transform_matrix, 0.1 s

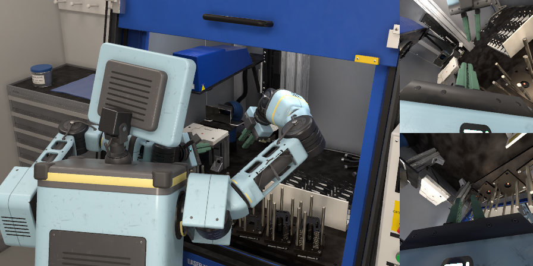R 595 -277 247, 24 50 -83, -74 -47 -49, 22. L 502 -160 262, 84 -49 -24, -44 -35 -82, 2. Base. Camera -1190 -467 1083, 90 17 -41, 18 -98 -2
right matrix: 0.634 -0.736 0.238 0.595 -0.729 -0.465 0.503 -0.277 -0.259 -0.492 -0.831 0.247; gripper: 0.022
left matrix: -0.318 -0.442 0.839 0.502 -0.798 -0.353 -0.489 -0.160 0.512 -0.825 -0.240 0.262; gripper: 0.002
base: 0.000 0.000 0.000

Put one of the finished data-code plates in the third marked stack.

right matrix: 0.433 -0.866 0.250 0.604 -0.865 -0.321 0.386 -0.330 -0.254 -0.384 -0.888 0.232
left matrix: -0.388 -0.436 0.812 0.492 -0.861 -0.142 -0.488 -0.158 0.328 -0.889 -0.321 0.255; gripper: 0.000
